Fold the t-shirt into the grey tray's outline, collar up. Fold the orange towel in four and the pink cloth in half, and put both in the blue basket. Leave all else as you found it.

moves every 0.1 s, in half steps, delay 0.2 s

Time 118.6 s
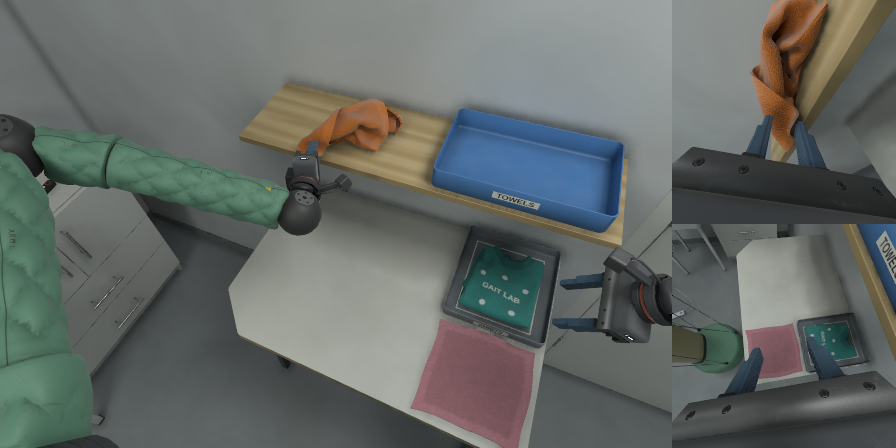C553 R583671327453580537541483590061e653632188 L475668427509518598498598482022e353611373

L495514497
L497510497
hold
hold
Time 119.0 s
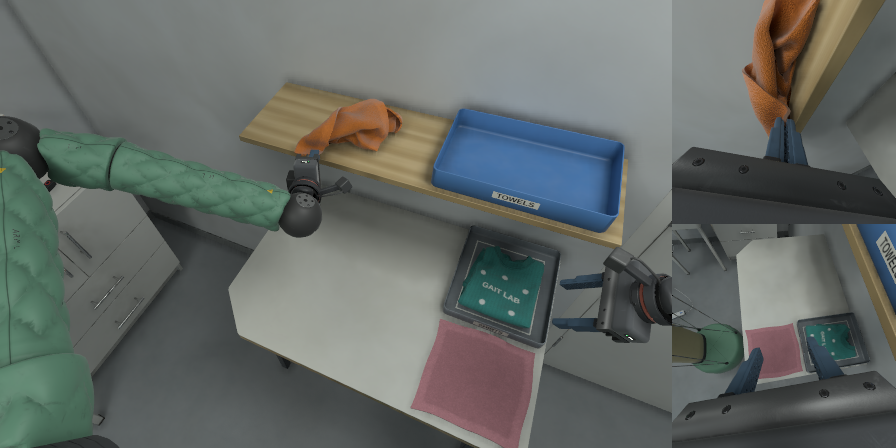C553 R583671327453580537541483590061e653632188 L475671427509518598498598482003e353613374

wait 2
R494498500 L495486497497500499500
R490498501501500502500 L495474497496500499500e501484497
R484496503499500504500 L496462495492502501500
R482498502500500506500 L496454493488502502500
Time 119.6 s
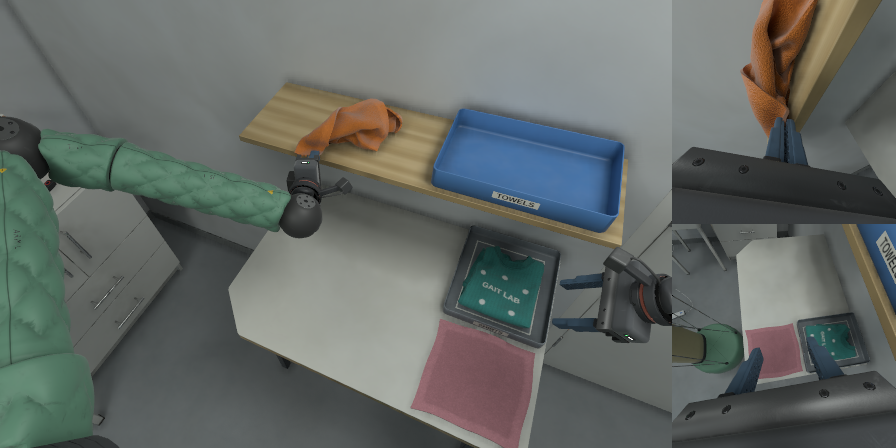C553 R583671327453580537541483590061e653632188 L475671427509518598498598482003e353613374

R480498502502500506500 L494450494486502502500
R480498504501502504500 L496450493487502504500e494472489
R481498506501502504500 L494450494487502504500e496470489
R480500504502500506500 L494450494486502502500e492474488
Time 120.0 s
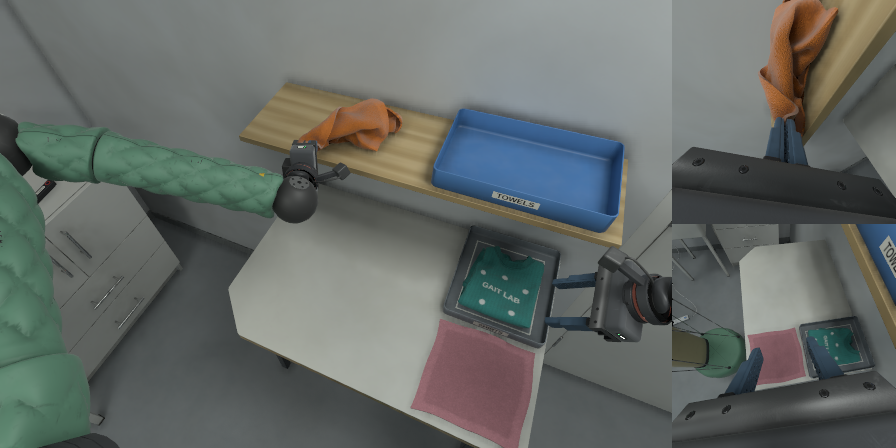C553 R580671328449578537541484590061e653632189 L475662426510526596496597474003e349608371

R478500505502500506500 L493450492486502502500e492476488
R478498505502500506500 L493452490486502502500e494476489
R478498505500500506500 L493448490486504502500e494474487
R478500503500500506500 L493450490486504502500
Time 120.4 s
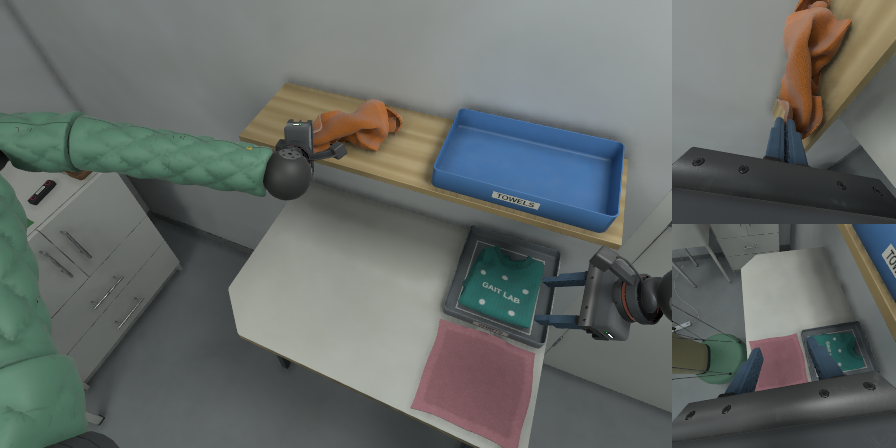C553 R576672329447575538543485589061e653633191 L474651425511536593493593464003e345601367

R478500503502500506500 L493452490486504502500
R478498505502500506500 L492450488487504504500
R478498505502498506500 L492450488489502504500
R480500504502498506500 L494452487488502502500
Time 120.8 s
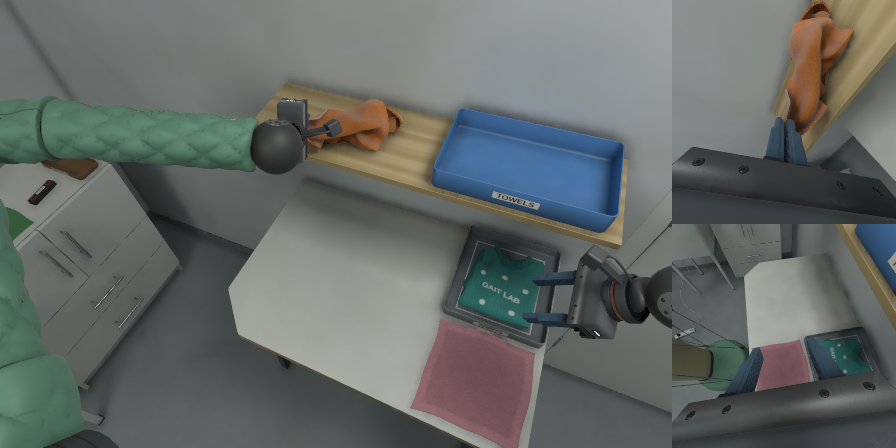C553 R572672330444573539543486589061e653633193 L473642423512545589491589456003e342596363

R480502504502500506500 L494450487488504502500e499476490
R480500502502500506500 L491452486489504504500
R478498503502500506500 L491450484487504504500
R478500505502500506500 L490452482486504502500
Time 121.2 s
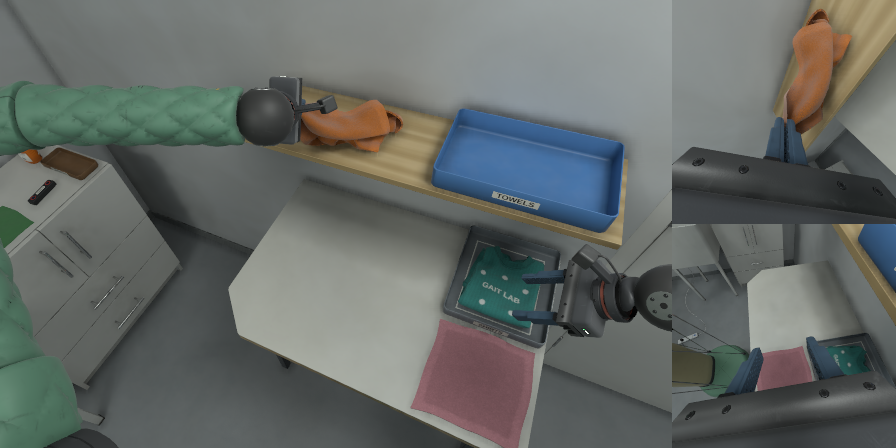C553 R568673332440570539543487589061e654634195 L473631421513553584488585448003e339591359

R477500505502500506500 L488450483486504502500
R476500504502500506500 L488452483486506502500e499482490
R475500506502500506500 L487456479486506502500
R473502507500500506500 L486458477484506503500
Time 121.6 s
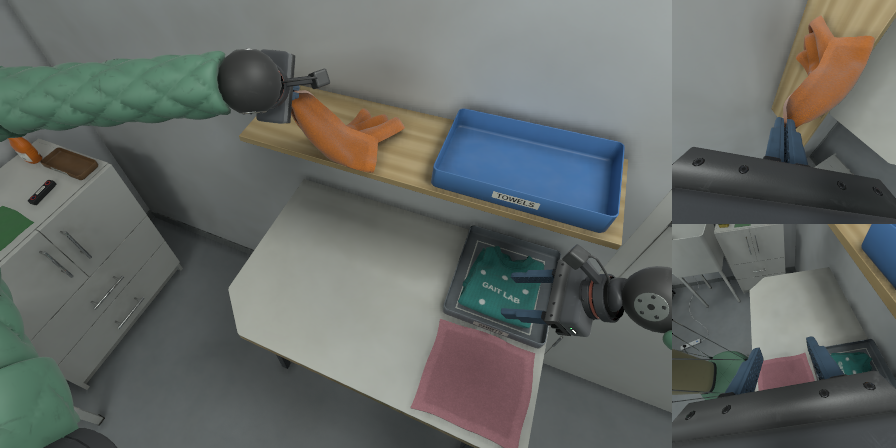C553 R563673333437566540544488589061e654635198 L471620417515562577483578440003e337588356

R471502507501498508500 L486462475482506504500
R471500507502500508500 L487468473482506504500
R471502507502500508500 L484476471484506503500
R470502505502498508500 L483478468484506503500
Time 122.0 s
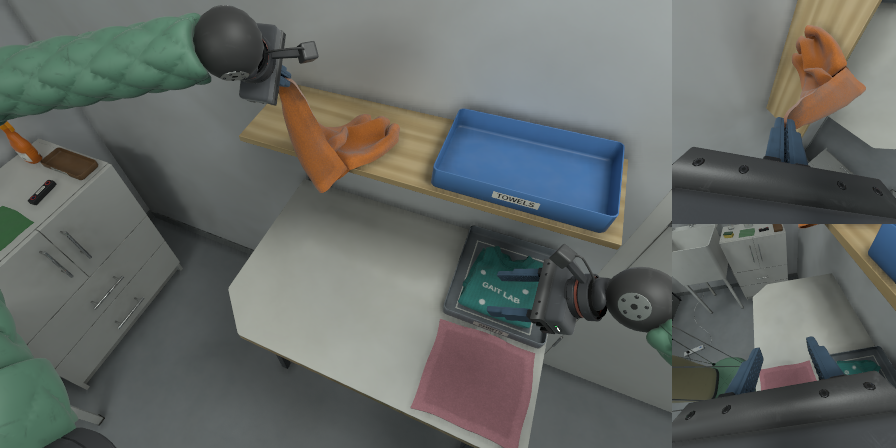C553 R558674335434563540544490589061e654637201 L469612413517570569479571433003e335585353

R470500505501498508500 L482480464484506501500e496494495
R471500507501500508500 L481480462482506502500e496492493
R469502508501500508500 L481482460482506502500
R468502506502500508500 L480484458484506501500
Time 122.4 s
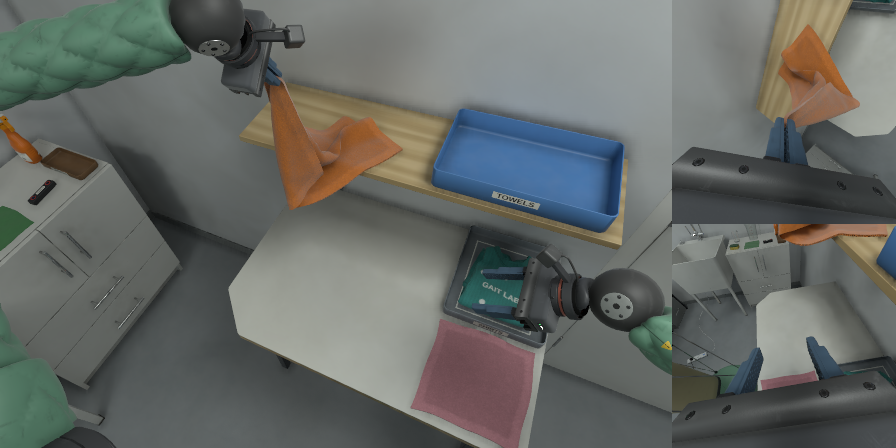C553 R552675337429558540544491590061e654638205 L465606406518579558474561425003e332584351

R469500508502500508500 L479486461484506501500
R469500508501498508500 L481488460484506501500
R469502508501498508500e496510535 L481490462482506502500
R467502509501500508500e496510535 L482492464482506502500
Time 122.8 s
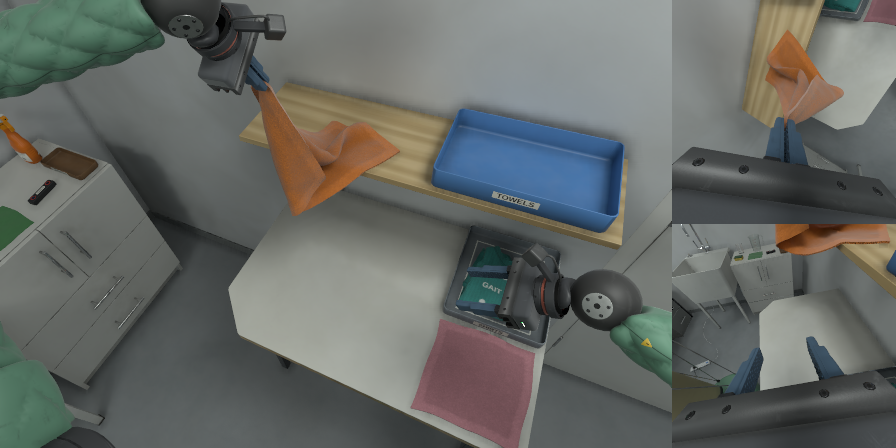C553 R545676339426553541544493589061e654640210 L461603397520586546469550419003e329584348

R469502508501500508500e498510532 L483496468484506503500
R467502509503500510500e496520535 L486500469482504504500e503506501
R466500511503498510500 L489506472482504502500e503500503
R465502509501498508500 L489516472482504502500
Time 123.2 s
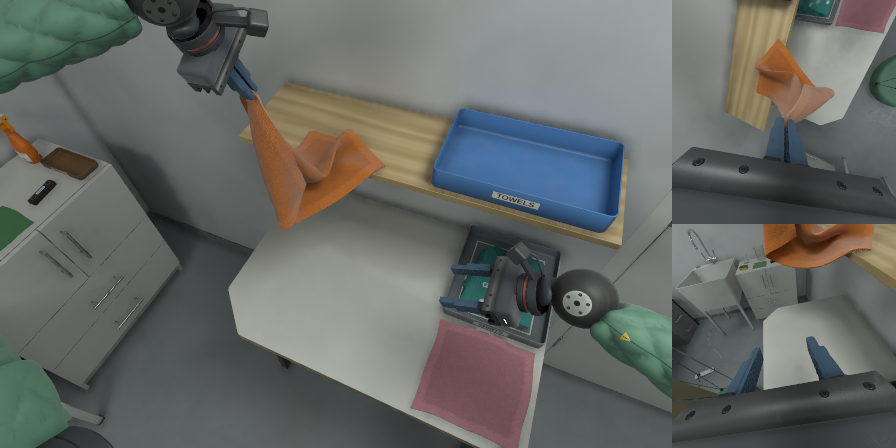C553 R539677341422549540544496590061e653642216 L458602391521591535466540415003e327586347

R465504509501500508500 L488532475482504504500
R466502511503500510500 L488538476482504504500
R468502510502500508500 L491542480484504503500
R467502509501500508500 L491544480484504503500
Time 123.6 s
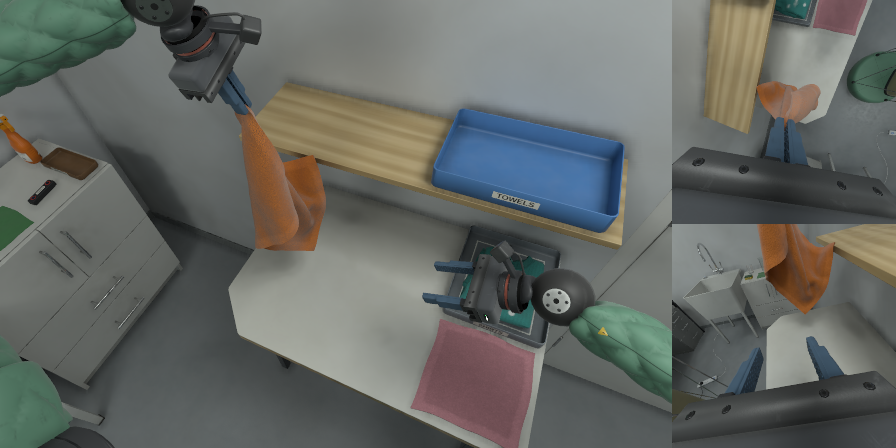C553 R532678344419543540543498590061e652645222 L455605385520595522462528412003e325587347

R471500507501500508500 L494542481486502502500e503514510
R475502506502500506500 L495540485488502502500e505512509
R481500506501500504500 L496526489490502503500e507508510
R488498502501500504500 L498518492492500502500
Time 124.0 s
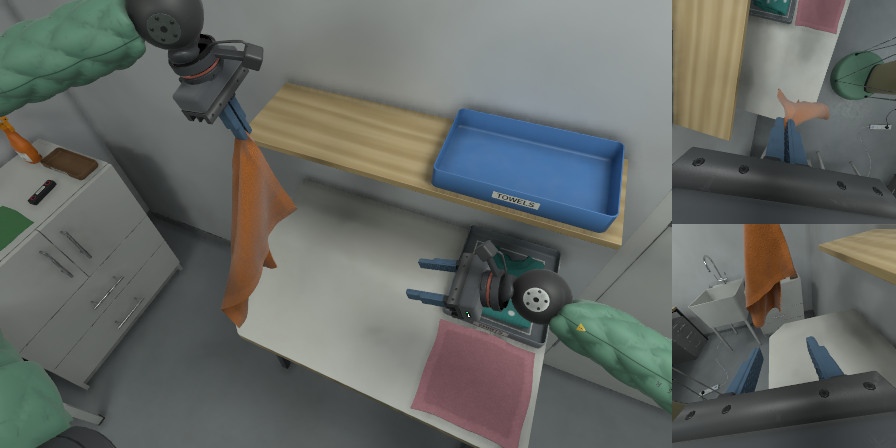C553 R524679347416537540543500590061e651649228 L453617381518598509459515410003e323592348

R496498499 L500508494
hold
R499498496
hold
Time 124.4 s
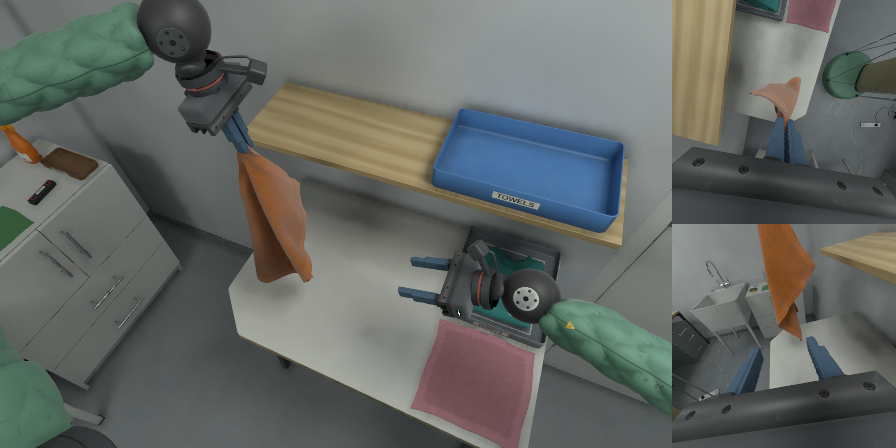C553 R521679348415534540543500590061e650651231 L452622380517599503459510409003e323594348

hold
hold
R501498497 L503496497
R503498497
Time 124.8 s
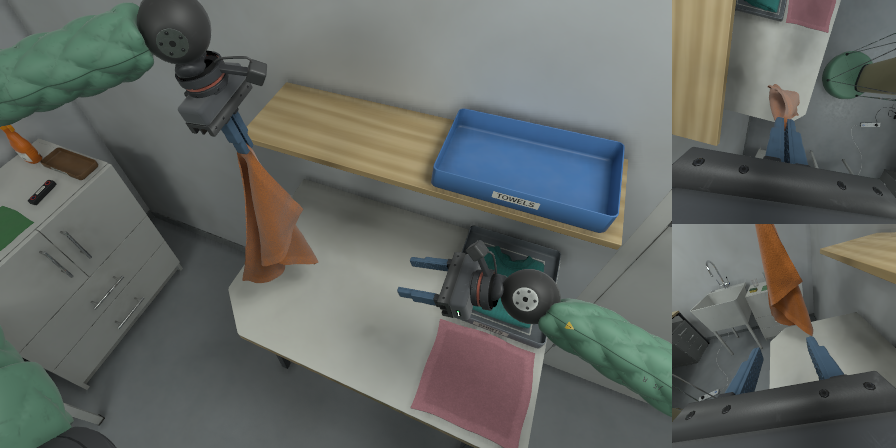C553 R520679348415534540543500590061e650651231 L452622380517599503459510409003e323594348

L503496495
hold
hold
hold
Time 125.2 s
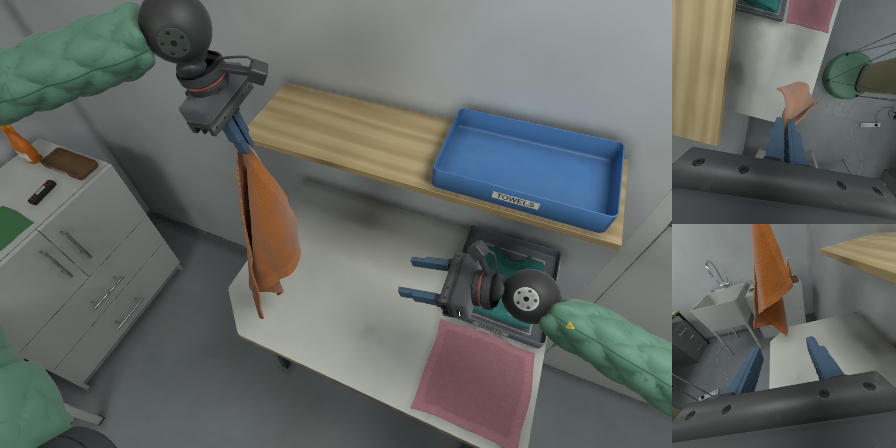C553 R521679348415534540543500590061e650651231 L453622380517599503459510409003e323594348

hold
hold
hold
hold
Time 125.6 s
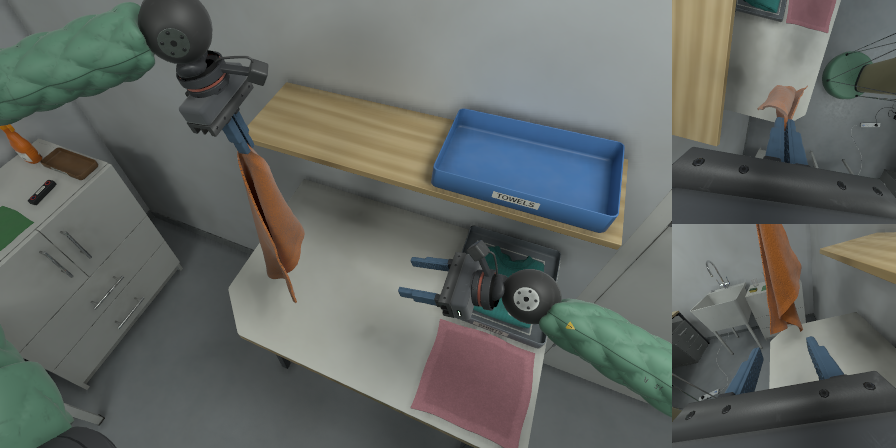C553 R521679348415534540543500590061e650651231 L453622380517599503459510409003e323594348

hold
hold
hold
hold
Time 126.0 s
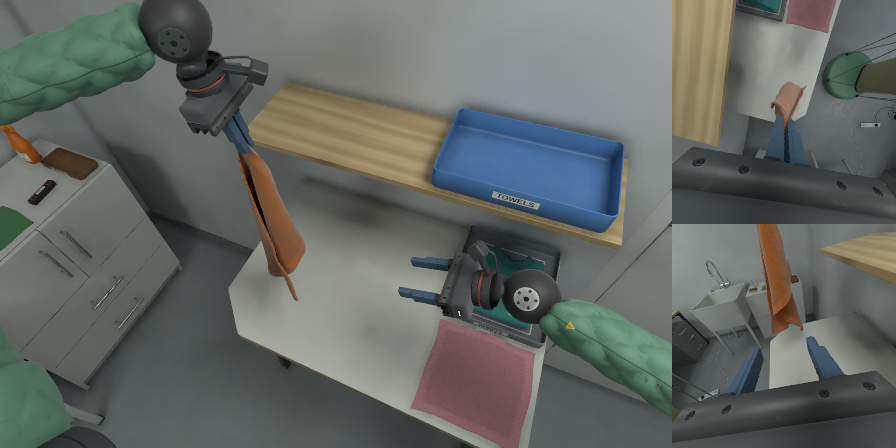C553 R521679348415534540543500590061e650651231 L453622380517599503459510409003e323594348

hold
hold
hold
hold
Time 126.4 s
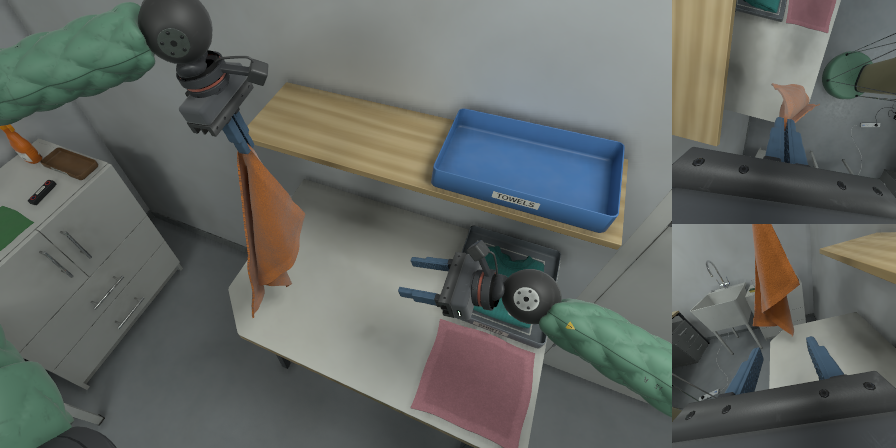C553 R521679348415534540543500590061e650651231 L453622380517599503459510409003e323594348

hold
hold
hold
hold
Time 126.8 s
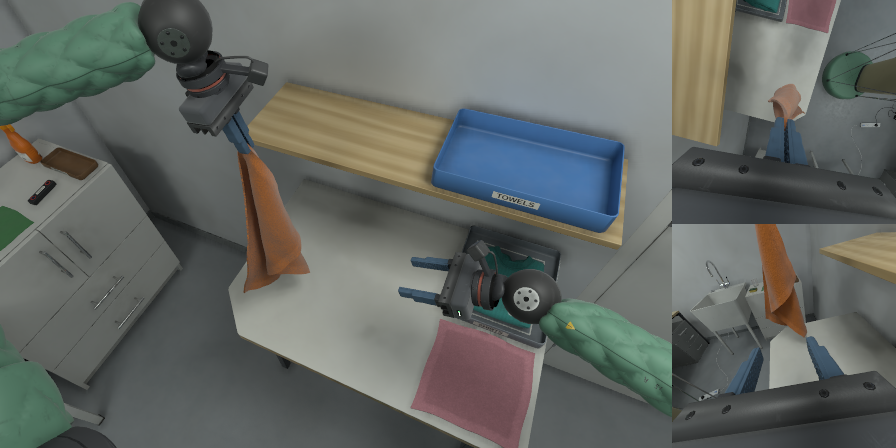C553 R521679348415534540543500590061e650651231 L453622380517599503459510409003e323594348

hold
hold
hold
hold
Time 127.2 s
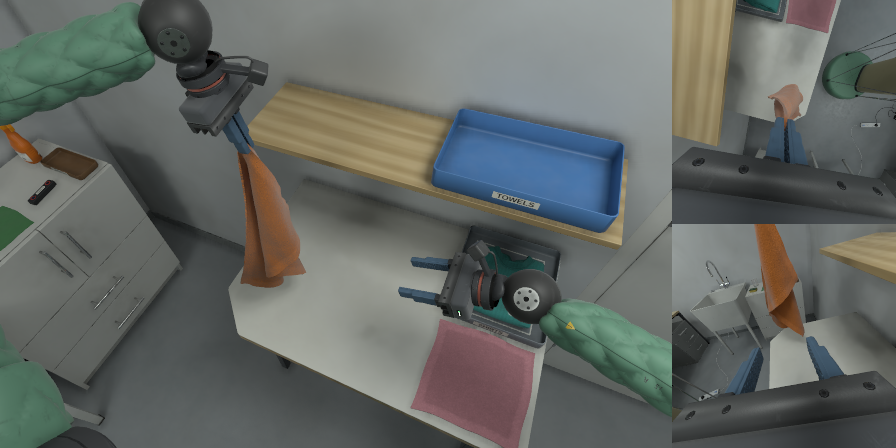C553 R521679348415534540543500590061e650651231 L453622380517599503459510409003e323594348

hold
hold
hold
hold
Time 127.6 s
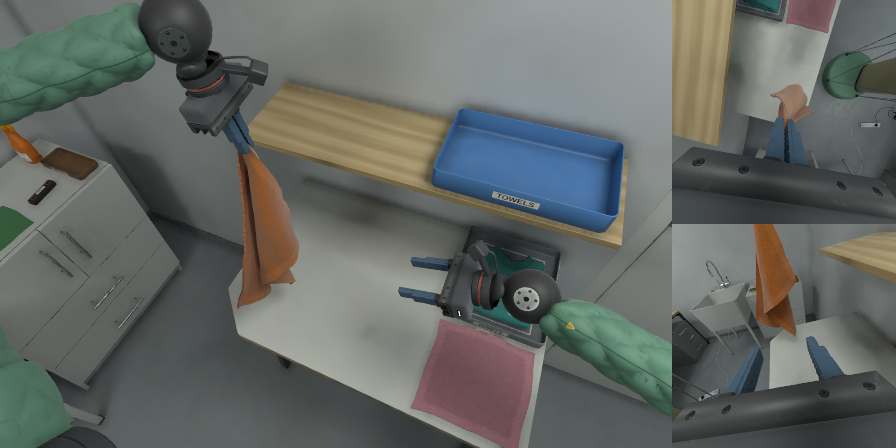C553 R521679348415534540543500590061e650651231 L453622380517599503459510409003e323594348

hold
hold
hold
hold
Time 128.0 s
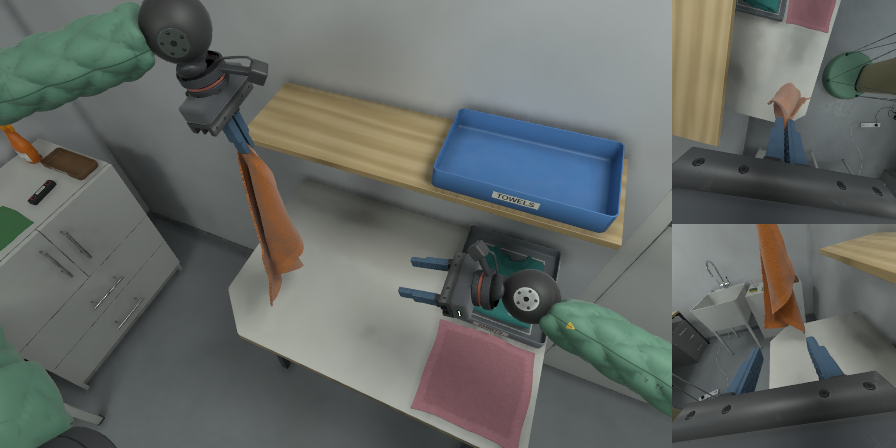C553 R521679348415534540543500590061e650651231 L453622380517599503459510409003e323594348

hold
hold
hold
hold
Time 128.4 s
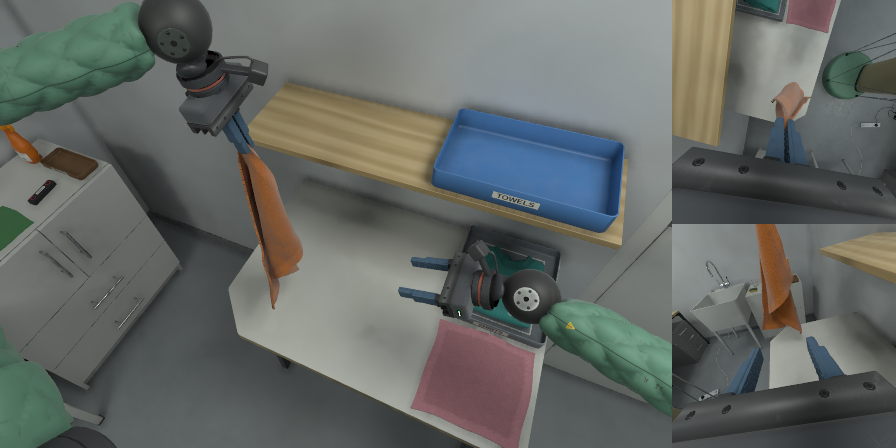C553 R521679348415534540543500590061e650651231 L453622380517599503459510409003e323594348

hold
hold
hold
hold
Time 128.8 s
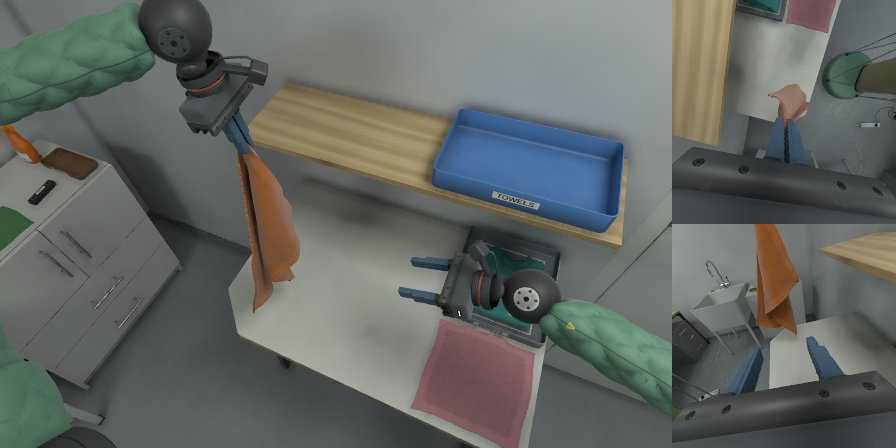C553 R521679348415534540543500590061e650651231 L453622380517599503459510409003e323594348

hold
hold
hold
hold
